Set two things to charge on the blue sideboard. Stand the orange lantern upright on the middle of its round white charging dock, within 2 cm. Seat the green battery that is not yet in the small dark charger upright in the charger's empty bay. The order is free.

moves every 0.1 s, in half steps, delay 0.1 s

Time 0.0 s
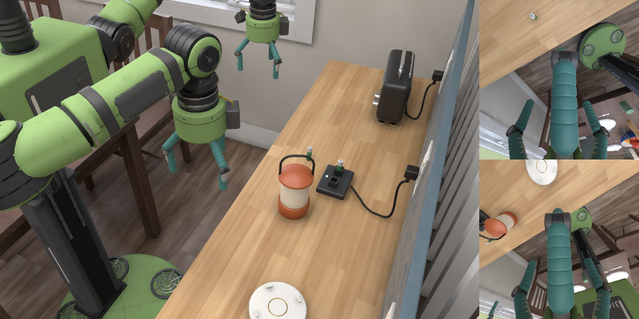C542 R482624379500600500455500411102e428581338 L512635486500600500455500411102e460579534

hold
L502502499
L507508502499498498500
L514518507497494495500
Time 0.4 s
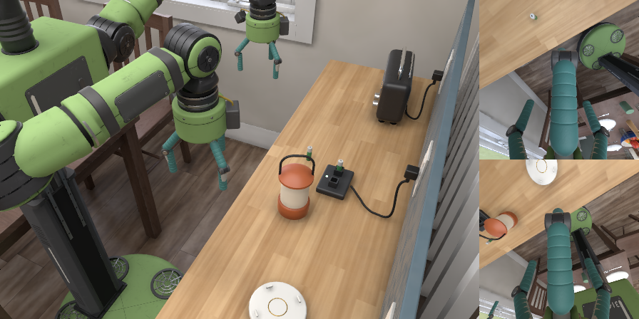C542 R482624379500600500455500411102e428581338 L512635486500600500455500411102e460579534

L526532512493488489500e499548521
L537546513490482484500e501570527
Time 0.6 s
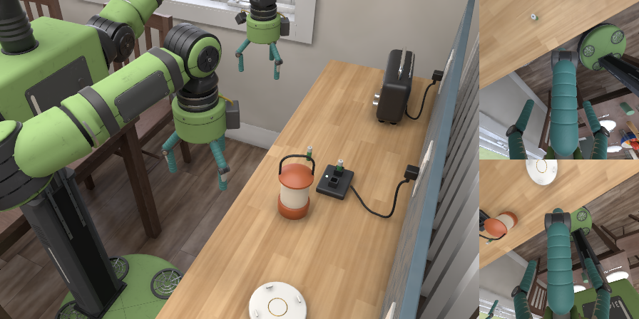C542 R482624379500600500455500411102e428581338 L513636487501600499456500410102e460579534

L545560513487478481500e499588529
L551570512484476477500e497604528
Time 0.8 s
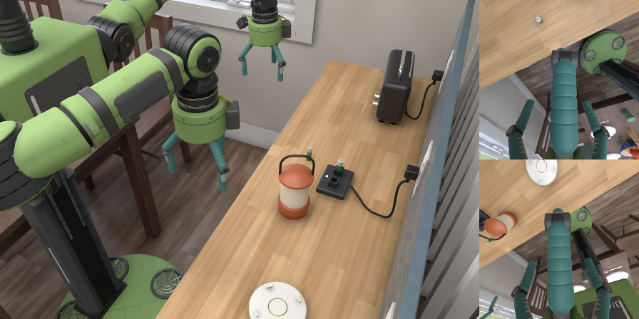C542 R482624379500600500455500411102e428581338 L515639488505600497460499408102e460585537

L553578507483472475500e497616521
L555582498481470474500e497628513
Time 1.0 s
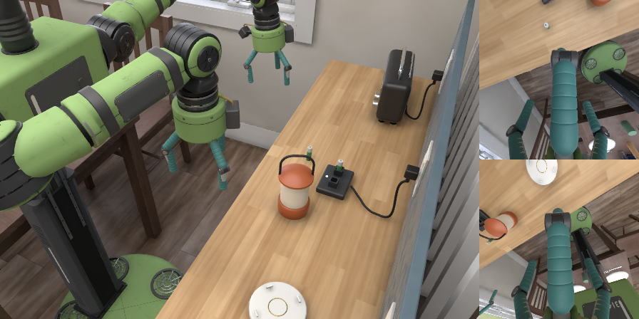C542 R482624379500600500455500411102e428581337 L520645489512599493467497406102e460593539

L555584488479470475500e497628503
L551582480479470476500e491628496
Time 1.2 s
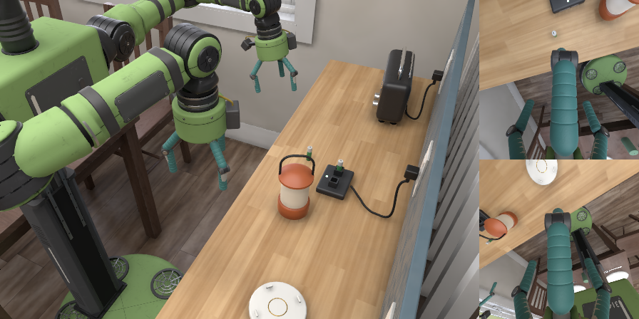C542 R482624379500600500455500411102e428581337 L524652489520597489475494403102e460603541

L547576473477470477500e490624486
L541566468480472478500e489614480
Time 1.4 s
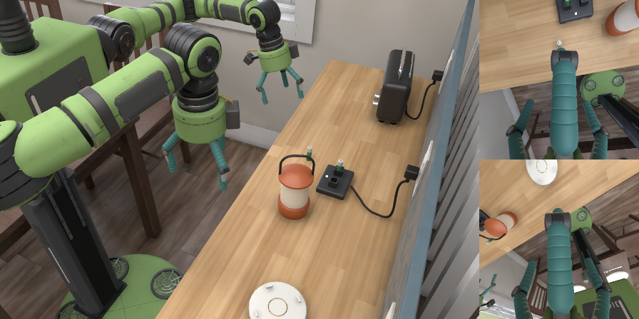C542 R482624379500600500455500411102e428581338 L529659488527595485483489402102e459614541

L535558466480476480500e488600476
L527544468483480484500e490582476
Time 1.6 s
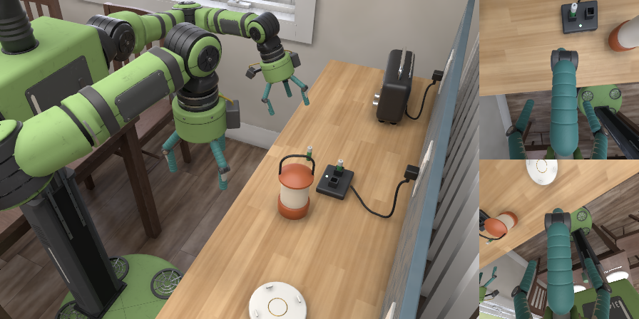C542 R482624379500600500455500411102e428581338 L532666486535592481491483402102e458624539

L518534473487486489500e491562480
L511522480492490492500e494542485
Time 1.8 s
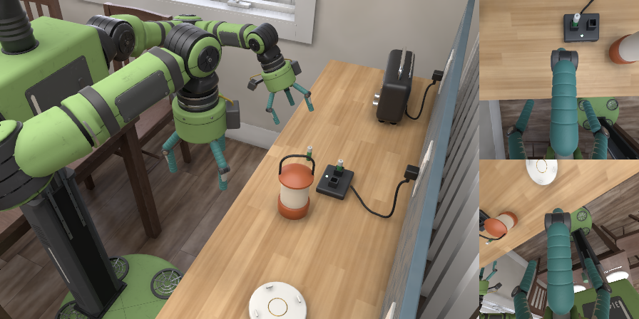C542 R482624379500600500455500411102e428581338 L535670483541589479496479402102e457632537

hold
hold
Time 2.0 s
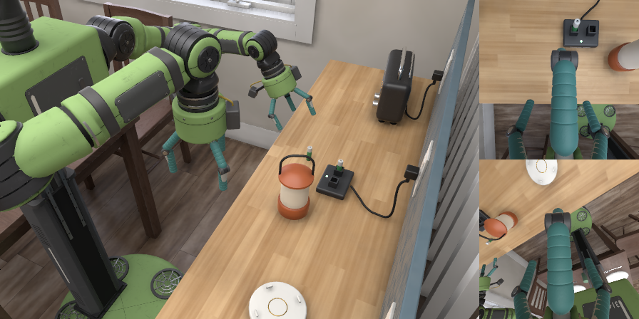C542 R482624379500600500455500411102e428581338 L536672481543587478499476403102e457636535

hold
hold
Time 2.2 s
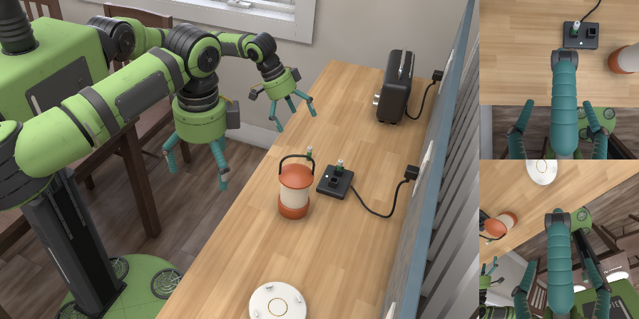C542 R482624379500600500455500411102e428581338 L536673480545587478500475403102e457637535

R519512518500494492460 L500500500
R539524539502488483460
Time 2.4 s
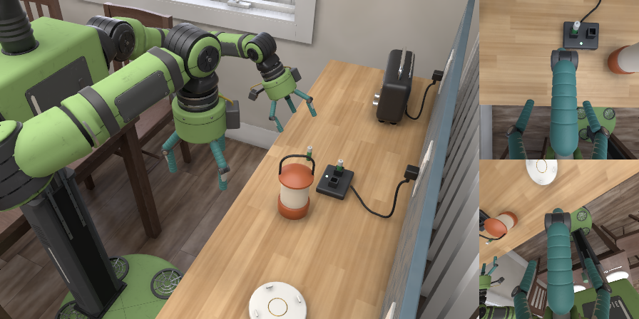C542 R482624379500600500455500411102e428581338 L536673480545587478500475403102e457637535

R560540565502484477460
R574546578502484475469
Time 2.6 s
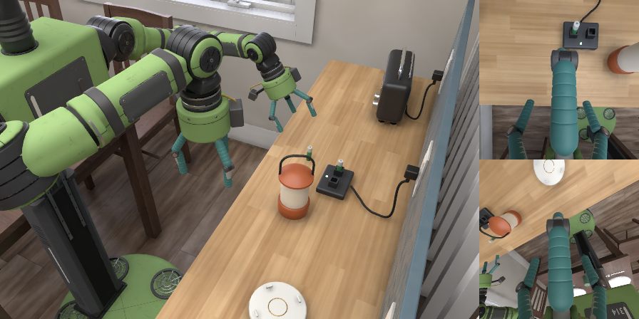C542 R486626383506600501459503409080e429582339 L536673480545587478500475403102e457637535

R583552586502484475500
R585552589504484474500
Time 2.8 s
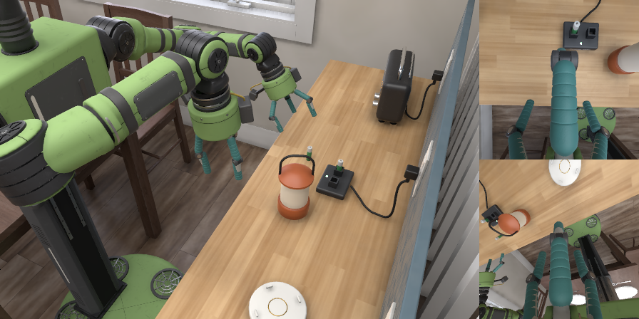C542 R492630390513599501463506407060e432584342 L536673480545587478500475403102e457637535

R585554589504482474500
R585554589504482474500
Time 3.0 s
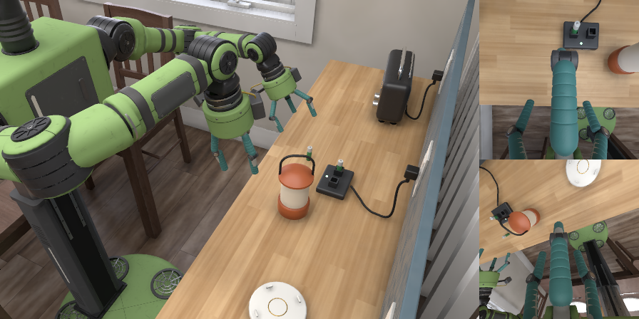C542 R500635398520598503468509406060e436586347 L536673480545587478500475403102e457637535

R585554587503482472500
R587552587503484472500
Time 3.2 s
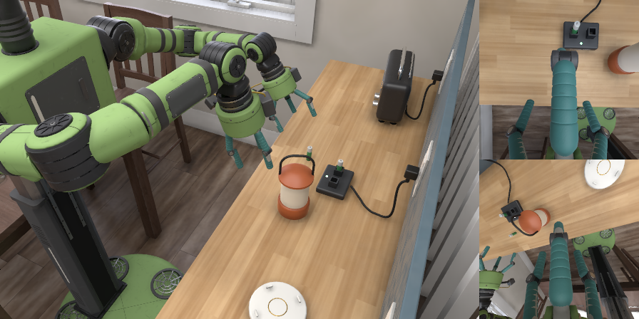C542 R507639405526596505474512404060e440589353 L536673480545587478500475403102e457637535

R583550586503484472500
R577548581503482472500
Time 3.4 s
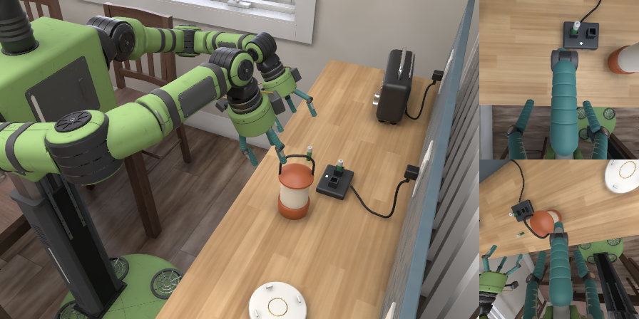C542 R514644412533594507480515403060e443593359 L536673480545587478500475403102e457637535

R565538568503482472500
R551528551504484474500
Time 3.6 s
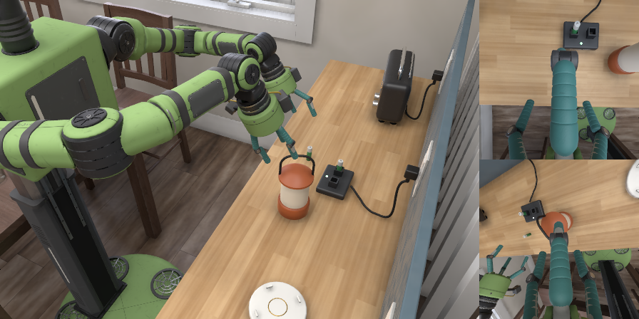C542 R520648420540591510486517402060e445596366 L537673481545587478500475403102e457637535

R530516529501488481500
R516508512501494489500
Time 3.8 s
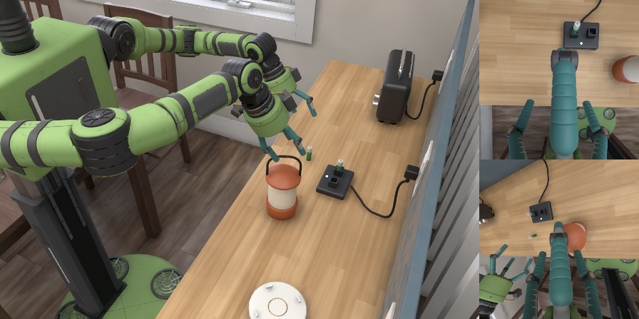C542 R525650424546588513492518402060e446599370 L537673481545587478500475403102e457637535

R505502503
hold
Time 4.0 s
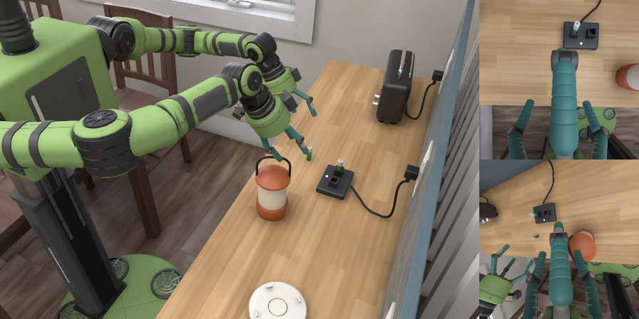C542 R526651425548587514494518402060e446600370 L536673480545587478500475403102e457637535

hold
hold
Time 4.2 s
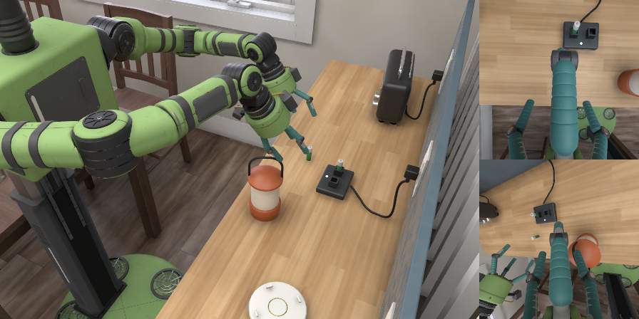C542 R526651425548587514495519402060e446600370 L536673480545587478500475403102e457637535

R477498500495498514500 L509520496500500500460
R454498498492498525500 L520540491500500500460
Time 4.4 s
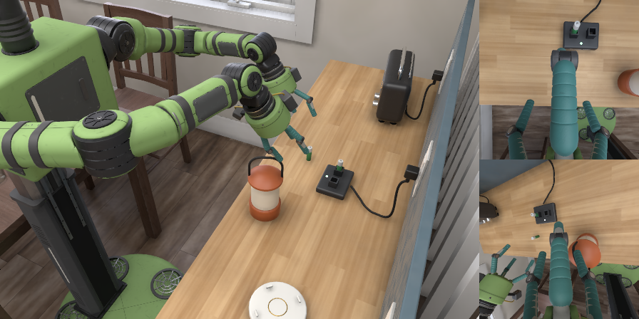C542 R526651425548587514495519402060e446600370 L537673480545587478500475403102e457637535

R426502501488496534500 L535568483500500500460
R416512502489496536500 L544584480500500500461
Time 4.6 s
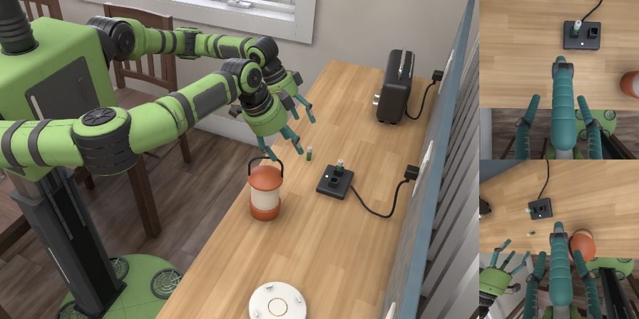C542 R521651424541591512494516401060e446599371 L538677480544587478500475403067e457639534

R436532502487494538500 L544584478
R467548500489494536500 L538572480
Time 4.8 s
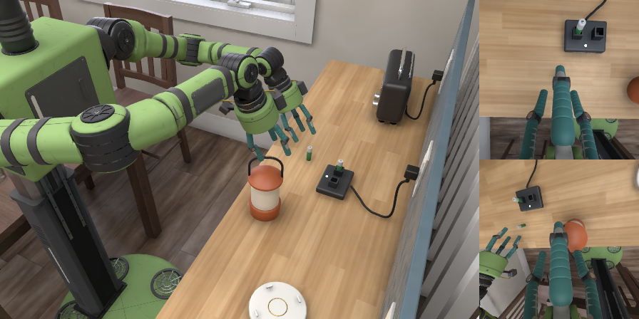C542 R514652425531595509494511401060e446598371 L542684478544587478500475403042e459642530

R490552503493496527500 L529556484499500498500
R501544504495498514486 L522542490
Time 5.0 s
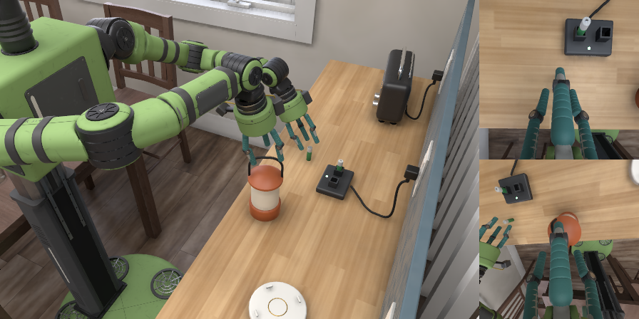C542 R512656425520598506495508400060e447599374 L545690476544587478500475403042e461646526

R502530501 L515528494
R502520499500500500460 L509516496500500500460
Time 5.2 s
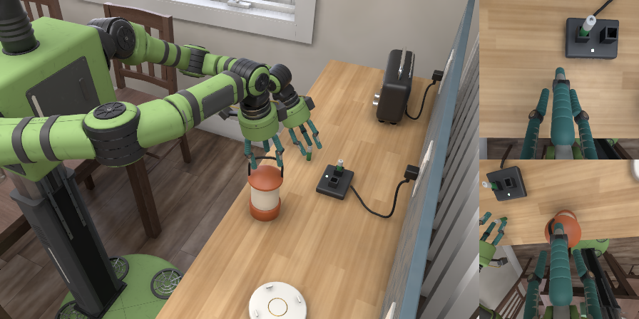C542 R512660425517598505495506400048e447602378 L547694475544587477500475403042e462648524

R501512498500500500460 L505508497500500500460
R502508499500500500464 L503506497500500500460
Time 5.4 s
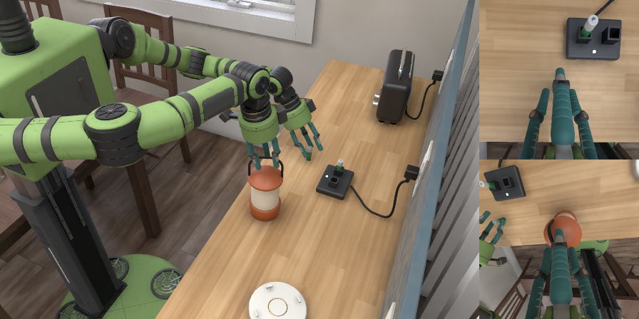C542 R512661425517598505495506400024e447603379 L548695475544587477500475403035e462649523

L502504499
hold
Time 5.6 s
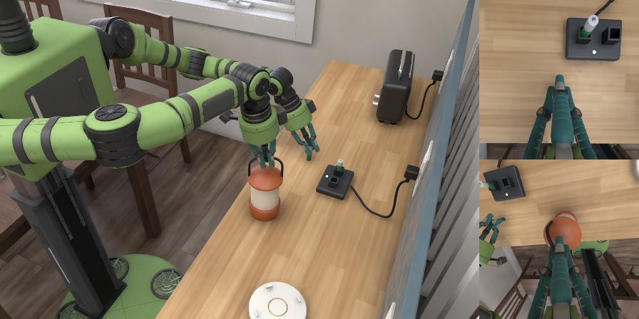C542 R512662425517598505495506400010e447603379 L548695475545587477500475403017e462649522

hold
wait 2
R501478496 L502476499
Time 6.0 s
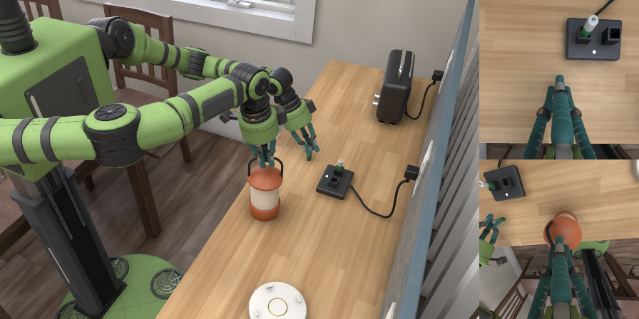C542 R512662425517598505495506400010e447603379 L548695475545587477500475403017e462650522

R502454485 L504448493
R504434453 L514416467
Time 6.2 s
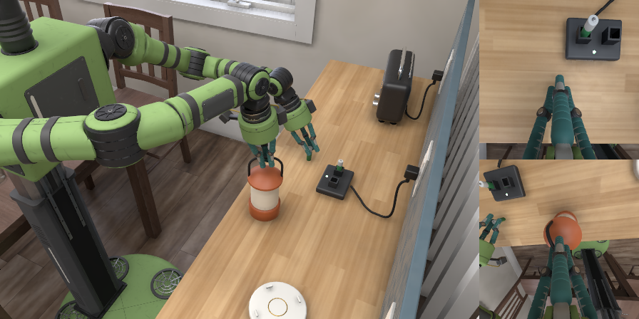C542 R512661425517598505495506400010e447603379 L548695475544587478500475403017e462649522

R503430417 L523406438
R502446384 L535422404
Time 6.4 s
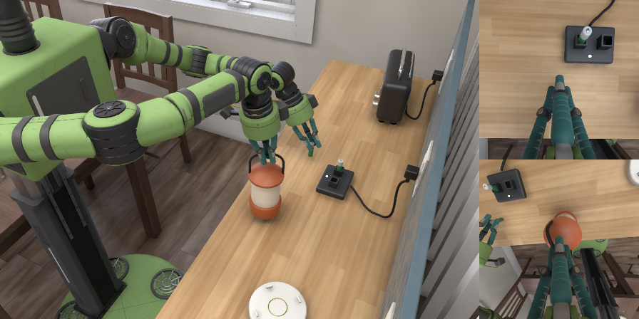C542 R512656423516599505495506400010e447600377 L549689474544587477500475403017e464648522

R505464368 L543450381
R506482364 L546478376
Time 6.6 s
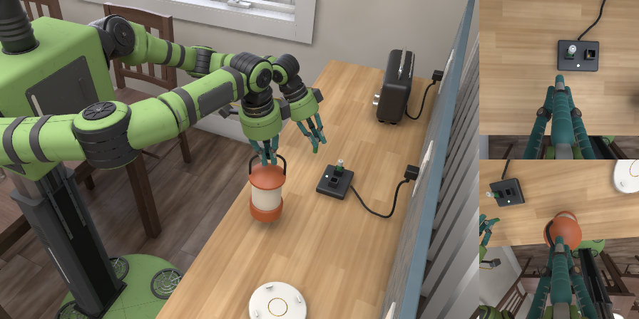C542 R513651414517598505495506400010e446598370 L552681467544587477500475403017e470647517

R508490366 L542494385
R506492366 L533506413
